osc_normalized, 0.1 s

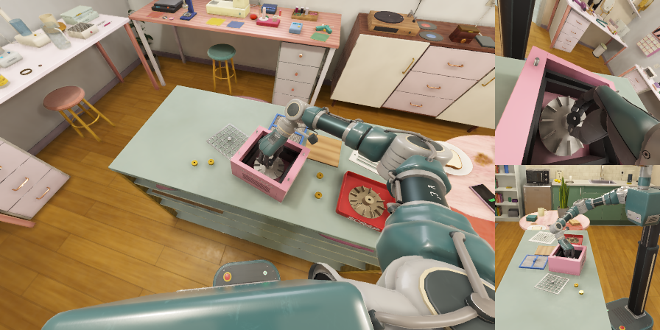R 505 -131 65, 0 0 -100, -46 89 0, 21, tips 15 26 124, 24 63 126, 6 62 125, -10 40 59, -21 40 53. Base. Head -5 58. Camera 122 -10 667, 53 -4 -85, -9 -100 0

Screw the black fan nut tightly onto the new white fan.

[0.003, 0.001, 0.001, 0.007, 0.002, -0.298, 0.86, 0.000, 0.000, 0.000, 0.000, 0.000, 0.000, 0.000, 0.000, 0.000, 0.000, 0.000, 0.000, 0.000, 0.000, 0.000, 0.000, 0.000, 0.000, 0.000, 0.000]
